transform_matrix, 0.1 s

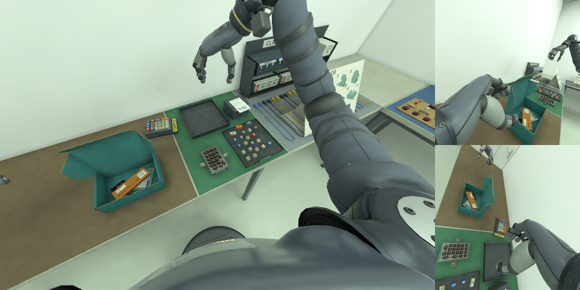R 520 -120 1194, 13 -5 -99, 34 94 0, 62, tips 15 8 125, 21 85 126, 4 85 126, -12 86 122, -27 87 109. L 382 513 1043, 1 -86 -52, -88 24 -40, 51, tips 15 -14 124, 21 -80 125, 4 -80 125, -13 -81 122, -27 -83 109. Base. Head -15 54. Camera 121 -18 1426, 57 -15 -81, -26 -97 0
right matrix: -0.931 0.342 0.127 0.520 0.339 0.940 -0.045 -0.120 -0.135 0.001 -0.991 1.194; gripper: 0.062; thumb: 0.015 0.008 0.125; index: 0.021 0.085 0.126; middle: 0.004 0.085 0.126; ring: -0.012 0.086 0.122; little: -0.027 0.087 0.109
left matrix: -0.468 -0.883 0.005 0.382 -0.457 0.238 -0.857 0.513 0.756 -0.404 -0.515 1.043; gripper: 0.051; thumb: 0.015 -0.014 0.124; index: 0.021 -0.080 0.125; middle: 0.004 -0.080 0.125; ring: -0.013 -0.081 0.122; little: -0.027 -0.083 0.109
base: 0.000 0.000 0.000
head: -0.261 0.943

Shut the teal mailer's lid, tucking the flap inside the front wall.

right matrix: -0.927 0.368 0.076 0.525 0.371 0.928 0.029 -0.104 -0.060 0.055 -0.997 1.178; gripper: 0.057; thumb: 0.015 0.012 0.125; index: 0.021 0.081 0.126; middle: 0.004 0.080 0.126; ring: -0.012 0.081 0.122; little: -0.027 0.083 0.109
left matrix: -0.468 -0.883 0.005 0.391 -0.457 0.237 -0.857 0.511 0.756 -0.404 -0.515 1.039; index: 0.021 -0.081 0.125; little: -0.027 -0.082 0.109
